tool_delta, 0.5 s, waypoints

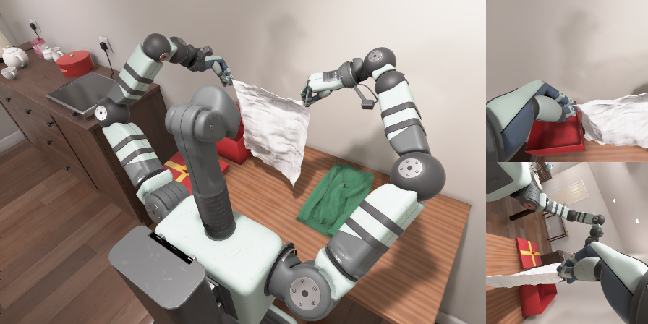R 127 482 742, -34 87 35, -93 -37 0, 0, tips 11 39 105, 18 41 105, 4 43 107, -10 38 103. L -98 479 906, 51 85 -16, -30 0 -95, 0, tips 13 -38 104, 18 -43 106, 4 -39 106, -10 -38 103. Base. Camera 863, -8 67 73, 99 11 0

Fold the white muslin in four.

R479485504504501502501t507533482i498481490m501486492r500501499 L505475507498496505500t504471483i498519491m501510494r500500500 B500500500
